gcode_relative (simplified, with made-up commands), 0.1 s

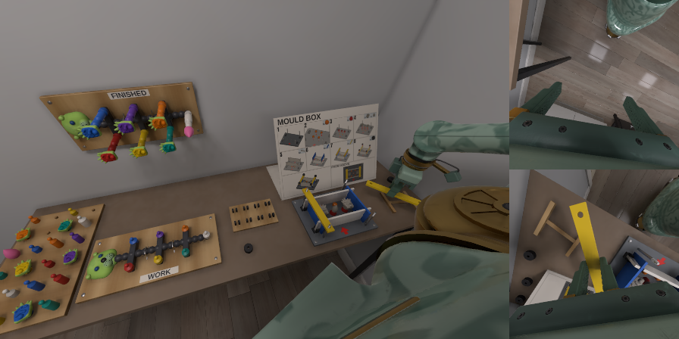R 187 -645 102, 0 -1 -100, -34 94 -1, 21. L 252 436 130, 1 -2 -100, -99 13 -2, 110. Base. Head -36 44. Camera 131 -48 581, 58 -42 -70, -59 -81 0

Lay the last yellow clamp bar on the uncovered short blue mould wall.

T1 G91 G1 X12.4 Y17.0 Z5.7 A0.1 B0.1 C-8.5 S0.0
